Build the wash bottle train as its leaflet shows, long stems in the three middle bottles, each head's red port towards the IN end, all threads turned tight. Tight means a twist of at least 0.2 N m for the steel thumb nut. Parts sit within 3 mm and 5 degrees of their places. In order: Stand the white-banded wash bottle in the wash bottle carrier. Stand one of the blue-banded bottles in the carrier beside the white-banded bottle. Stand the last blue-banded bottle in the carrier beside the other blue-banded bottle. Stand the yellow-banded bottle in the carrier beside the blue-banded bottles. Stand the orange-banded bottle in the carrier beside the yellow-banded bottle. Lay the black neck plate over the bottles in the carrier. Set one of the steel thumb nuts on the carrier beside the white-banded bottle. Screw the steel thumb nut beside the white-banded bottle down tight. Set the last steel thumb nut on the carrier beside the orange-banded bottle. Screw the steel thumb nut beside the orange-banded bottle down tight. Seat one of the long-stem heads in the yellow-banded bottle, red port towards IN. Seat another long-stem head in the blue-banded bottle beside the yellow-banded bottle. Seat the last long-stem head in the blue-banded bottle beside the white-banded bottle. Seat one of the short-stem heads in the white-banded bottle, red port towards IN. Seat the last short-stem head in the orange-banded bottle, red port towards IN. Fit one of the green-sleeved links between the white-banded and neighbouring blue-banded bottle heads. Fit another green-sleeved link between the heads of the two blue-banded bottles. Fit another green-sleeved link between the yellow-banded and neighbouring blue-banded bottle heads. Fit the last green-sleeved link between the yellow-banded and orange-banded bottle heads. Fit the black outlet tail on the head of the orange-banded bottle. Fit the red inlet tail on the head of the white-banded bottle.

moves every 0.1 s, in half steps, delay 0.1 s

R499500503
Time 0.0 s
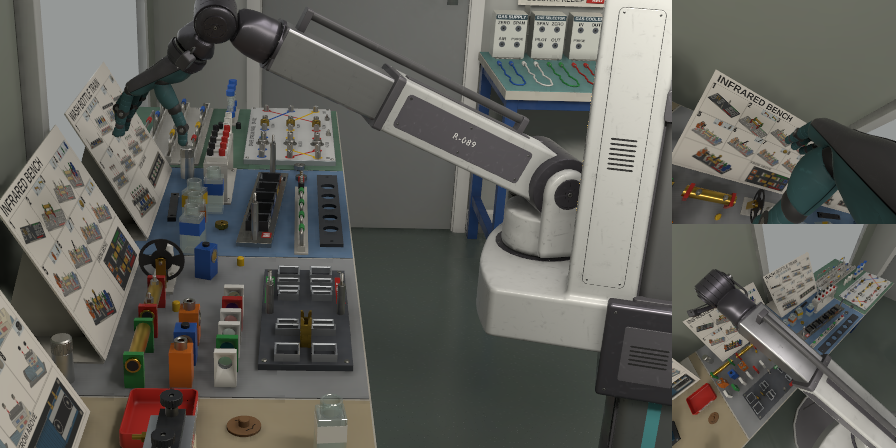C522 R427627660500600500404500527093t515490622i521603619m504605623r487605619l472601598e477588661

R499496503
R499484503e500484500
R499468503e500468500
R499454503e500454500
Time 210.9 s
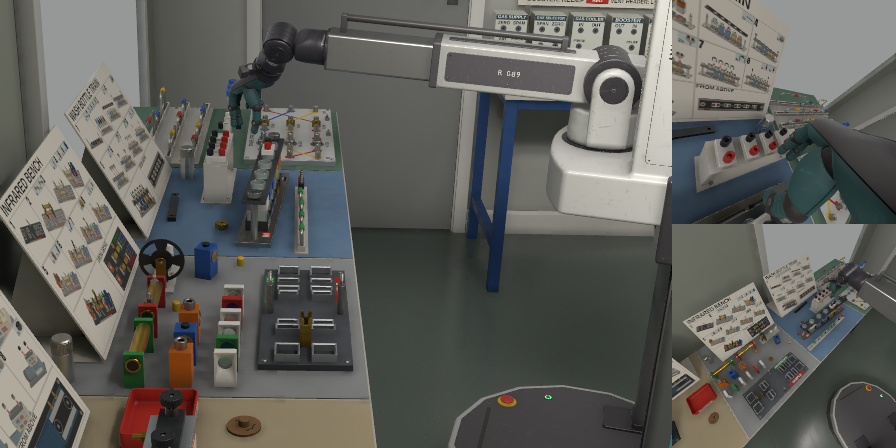C522 R454667810501600499432501573050t515515622i524580623m507580623r492532578l482533570e499618788

R462502527498438501500
R462502527499438503500
R464502526499436503500
R468504523498440501500
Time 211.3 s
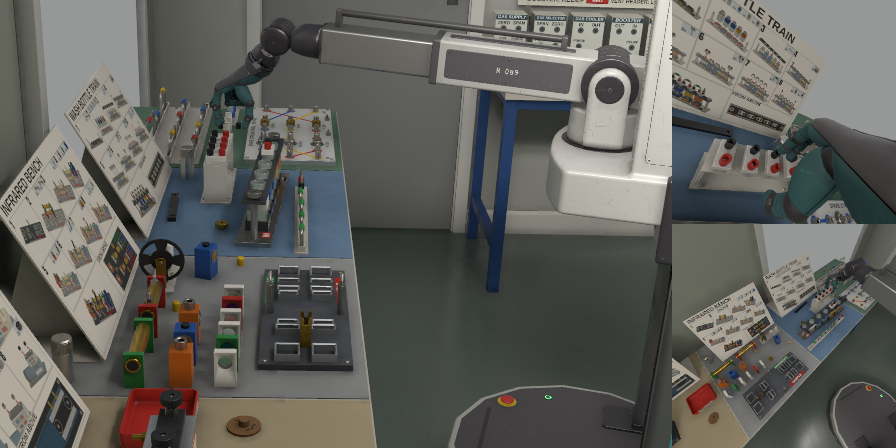C522 R446667815501600500407501536050t515515622i524580623m507580623r492532578l482533570e497618802

R471506521498448501500
R478516517498466501500
R486524511500484500500
R493520507500494500500
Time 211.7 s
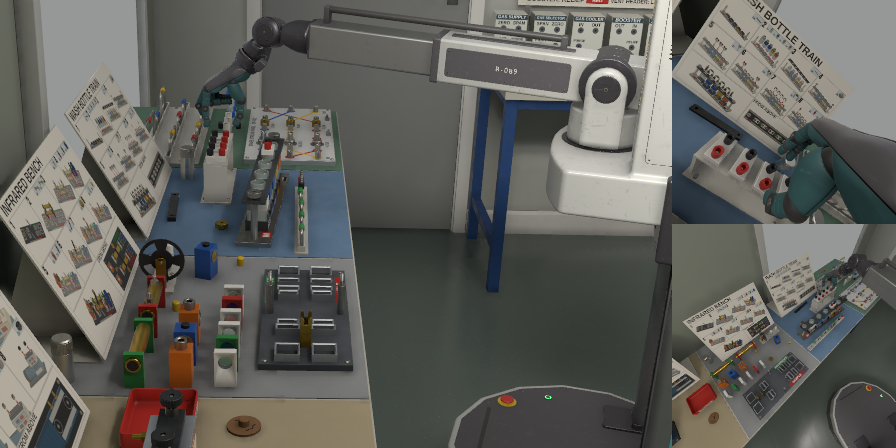C522 R440669819501600500400501500050t515515622i524580623m507580623r492532578l482533570e491620814

hold
R500502500
hold
hold
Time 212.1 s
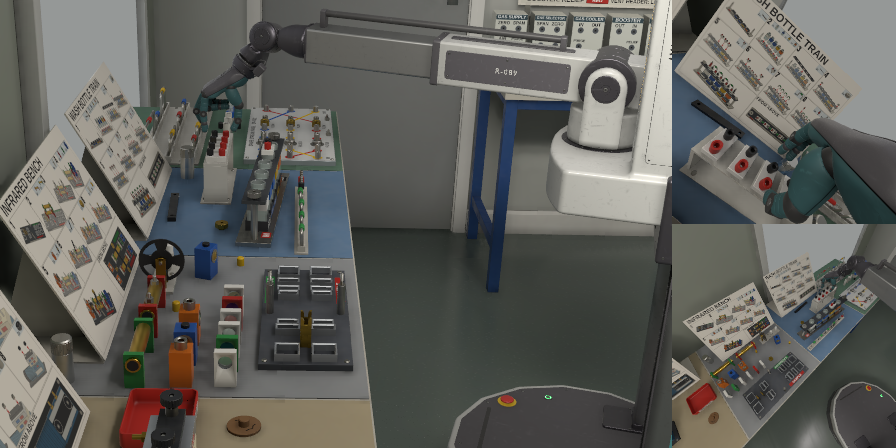C522 R439671820501600500400501497050t515515622i524580623m507580623r492532578l482533570e490622816

hold
R500514500
R502526499501500502500
R502530499
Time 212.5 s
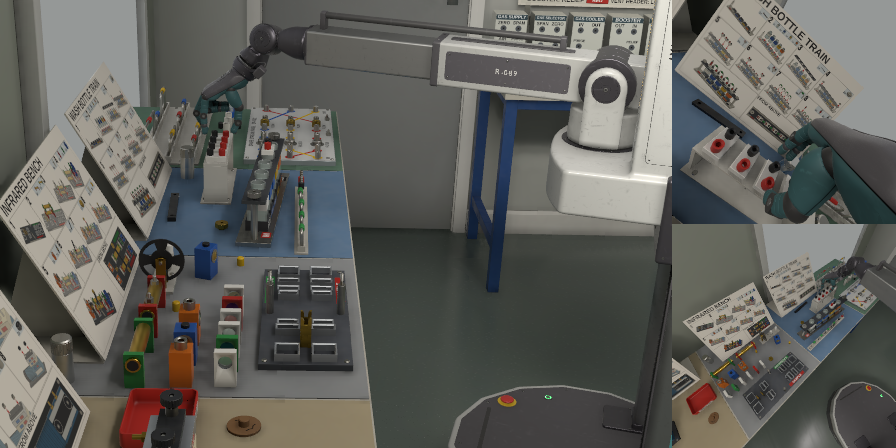C522 R439673819501600500400501497050t515515622i524580623m507580623r492532578l482533570e490623815

R501524502
R499514503
hold
R500500500
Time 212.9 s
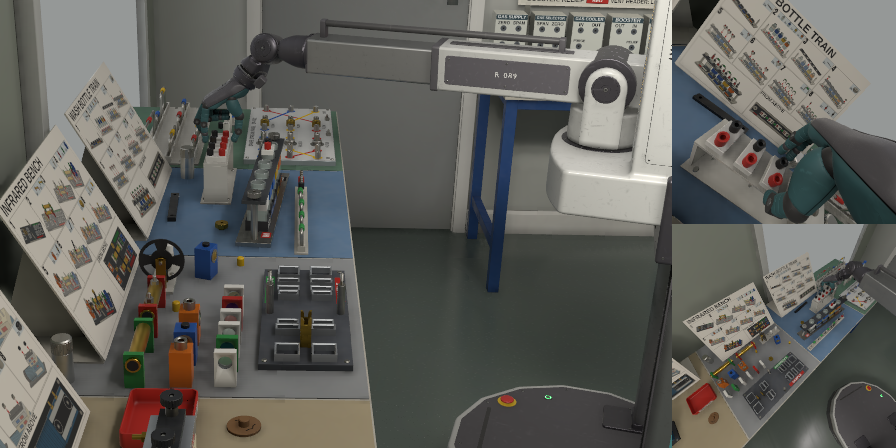C522 R439678819500600501400500497050t515515622i524580623m507580623r492532578l482533570e490628815

Rt500502499i500504499m500499500
Rt500505499i500501499m500495500
Rt500505500
Ri500495500m500495500
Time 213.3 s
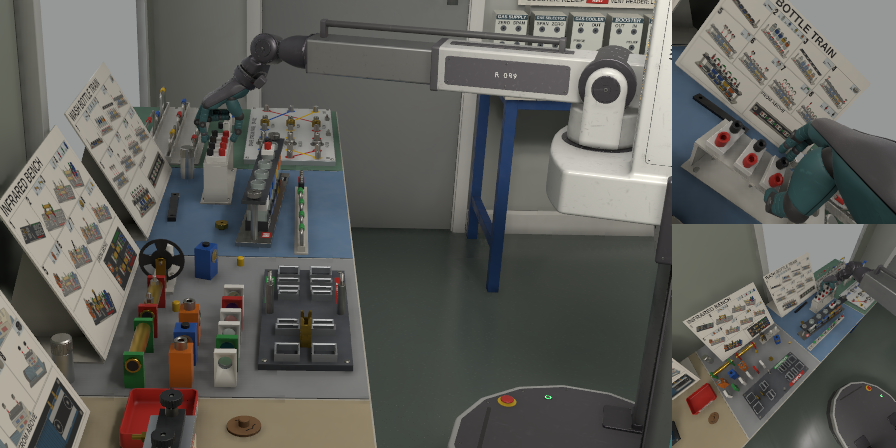C522 R439678819500600501400500497047t515518621i524582623m507577623r492532578l482533570e490628815

Ri500493500m500496500
Rm500496500
Ri500495500m500496500
Rt500504500i500497500m500501500
